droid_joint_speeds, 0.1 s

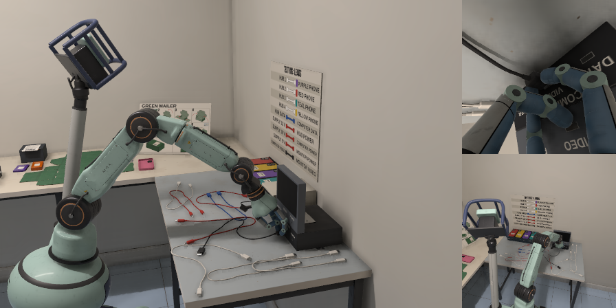R joints 18 22 88 8 29 -33, 627 -189 26, 47 -13 -87, 87 22 43, 23, tips 0 28 100, 13 4 139, -18 -1 142. Torso joints 74. Base. Camera 171 -1407 710, 22 93 -30, 97 -24 -2

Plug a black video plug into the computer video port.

[0.00, 0.00, 0.00, 0.01, 0.00, -0.01, 0.77, 0.000, 0.000, 0.000, -0.001, 0.013, -0.003, 0.016, 0.033, 0.002, 0.000, 0.000, 0.000, 0.00]
